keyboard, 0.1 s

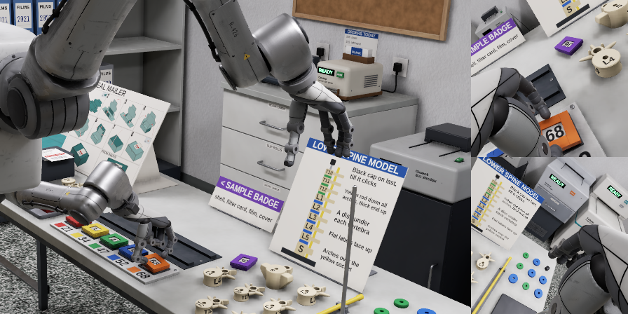R 153 381 1308, 0 100 0, 77 0 64, 104, tips 9 -10 133, 25 112 135, 7 113 135, -11 113 131. L -150 752 1637, 7 99 -7, -73 0 -68, 24, tips 15 -21 123, 18 -75 124, 7 -49 68, -11 -46 60. Base. Camera 782, 1 29 96, 100 -5 0

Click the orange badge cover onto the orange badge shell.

L> a1 f1 w1 x15
